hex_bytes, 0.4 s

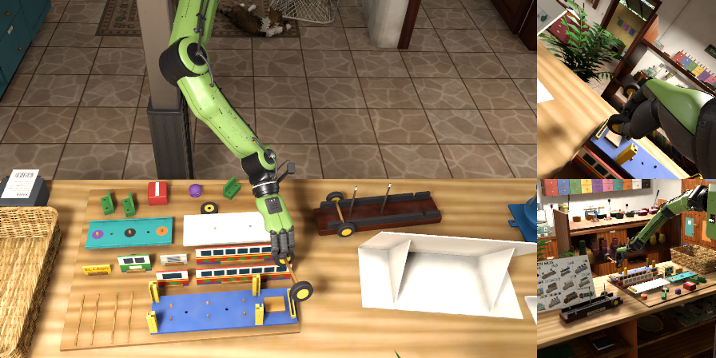R 79 993 733, 11 95 -29, 30 -31 -90, 11, tips 15 36 124, 22 61 126, 4 61 126, -12 55 122. Base. Camera 1172, 3 72 70, 100 -4 0

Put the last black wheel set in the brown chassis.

B2E49A7AB83B7859FCFFF800800800800800800800800800800800800800800800
